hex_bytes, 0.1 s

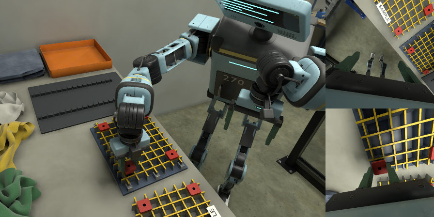R -42 651 532, -1 100 0, 86 1 51, 37. L 293 473 533, 0 100 0, -91 0 42, 110. Base. Camera 730, 6 61 79, 99 -10 0

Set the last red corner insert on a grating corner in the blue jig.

7FE800844800800800FFF800800800800800800000800800800
